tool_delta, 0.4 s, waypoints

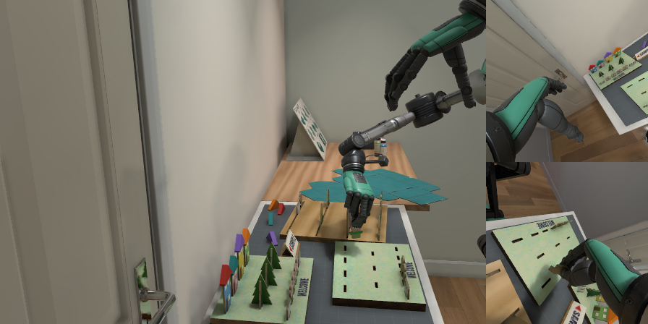R 289 508 1247, -24 97 -10, 21 -4 -98, 0, tips 15 38 124, 24 52 126, 7 53 126, -10 42 56, -22 42 51. L 297 115 779, 0 100 0, 98 0 -19, 96, tips 15 12 123, 21 -106 124, 4 -106 125, -13 -107 122, -28 -104 102. Base. Camera 621, -1 25 97, 100 4 0

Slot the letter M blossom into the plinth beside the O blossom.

R528550495484503447500t502514495i498493497m499493497r500500500l500500500 L500500500 B500500500
